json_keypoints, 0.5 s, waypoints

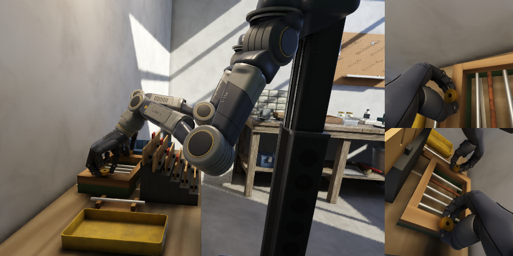R 537 -25 80, 0 0 -100, 16 99 0, 21, tips 16 28 124, 24 65 125, 6 64 125, -10 43 56, -22 42 51. L 532 175 80, 0 0 -100, -86 -51 0, 22, tips 15 -28 124, 24 -64 125, 7 -65 125, -11 -42 56, -22 -42 51. Base. Camera 209 765 369, 9 -97 -21, -99 -10 7
{"right": {"points": [536.6, -24.6, 199.9, 533.4, -45.6, 80.0, 540.0, -4.7, 79.9], "thumb": [15.8, 28.1, 124.0], "index": [24.1, 64.7, 125.5], "middle": [6.1, 64.5, 125.0], "ring": [-10.3, 42.6, 56.1], "little": [-21.9, 41.5, 51.5]}, "left": {"points": [532.1, 175.5, 200.1, 514.6, 164.2, 80.1, 550.4, 185.6, 80.1], "thumb": [14.9, -28.2, 124.0], "index": [23.8, -64.5, 125.4], "middle": [6.6, -65.4, 125.1], "ring": [-10.5, -42.3, 55.9], "little": [-22.0, -41.6, 50.8]}, "base": [0.0, 0.0, 0.000]}

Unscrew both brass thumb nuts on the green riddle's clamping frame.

{"right": {"points": [538.4, -26.0, 200.1, 546.5, -35.8, 80.0, 529.7, -15.3, 80.1], "thumb": [15.7, 41.0, 120.7], "index": [22.7, 57.4, 123.3], "middle": [6.1, 59.3, 123.1], "ring": [-10.5, 42.7, 56.0], "little": [-21.2, 40.7, 52.3]}, "left": {"points": [533.6, 174.8, 200.1, 530.8, 161.7, 80.1, 535.9, 188.3, 80.2], "thumb": [17.4, -41.0, 120.9], "index": [23.0, -57.3, 123.4], "middle": [6.4, -59.5, 123.1], "ring": [-10.1, -41.9, 56.3], "little": [-21.5, -41.7, 50.6]}}
